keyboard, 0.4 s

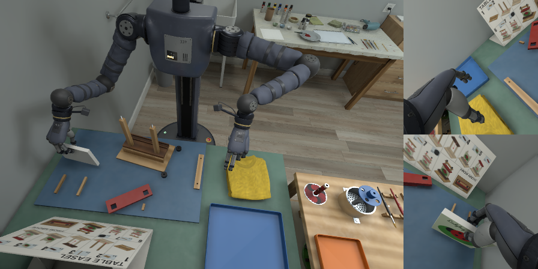R -517 758 474, 0 100 0, -24 0 -97, 10, tips 15 33 124, 23 58 126, 6 59 125, -10 43 56, -22 42 51. L 158 683 416, 0 100 0, 21 0 98, 92, tips 15 7 124, 24 -100 125, 6 -101 125, -10 -40 66, -21 -39 60. Base. Camera 922, 5 80 60, 100 -6 0

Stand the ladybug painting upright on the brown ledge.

R> d37 s35 q4 x10 L> d1 x1 B -2 0 -4.1
